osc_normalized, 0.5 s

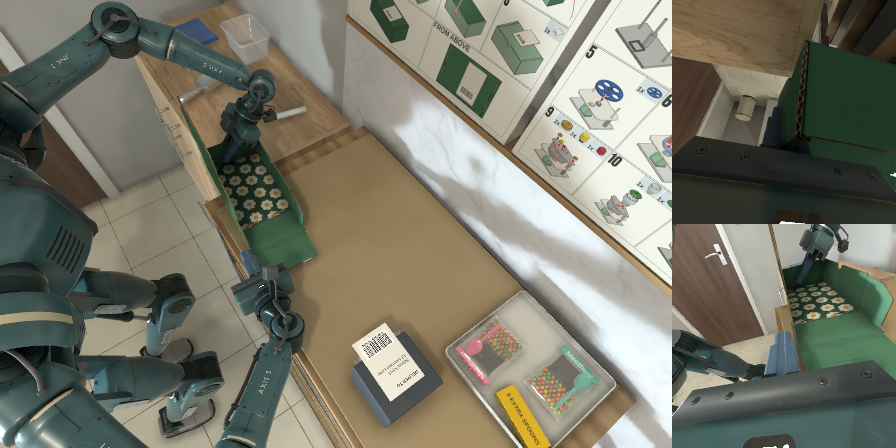R 385 -101 57, -2 97 -23, 100 2 0, 0. L 444 206 40, -61 -2 -79, 3 -100 0, 9. Base. Camera 354 -522 815, 27 46 -85, 88 -47 2

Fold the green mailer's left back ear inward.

[0.058, 0.263, -0.003, 0.019, 0.002, 0.000, 1.00, 0.000, 0.000, 0.000, 0.000, 0.000, 0.000, 1.00, 0.000, 0.000, 0.000]
